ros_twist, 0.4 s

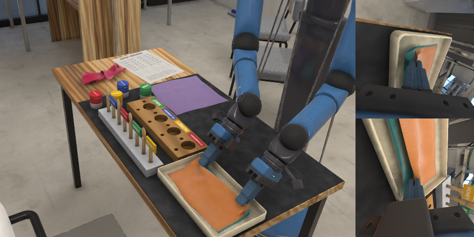R 556 45 35, 64 -14 -75, 74 -16 66, 2. L 596 225 36, 64 -14 -76, 74 -16 65, 2. Base. Camera 1265 598 790, -60 -58 -56, -72 69 6

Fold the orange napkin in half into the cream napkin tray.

right_twist: {linear: {x: 0.001, y: 0.000, z: 0.001}, angular: {x: 0.00, y: 0.00, z: 0.00}}
right_gripper: {position: 0.013}
left_twist: {linear: {x: 0.000, y: 0.000, z: 0.000}, angular: {x: 0.00, y: 0.00, z: 0.00}}
left_gripper: {position: 0.013}
cmd_vel: {linear: {x: 0.000, y: 0.000}, angular: {z: 0.000}}
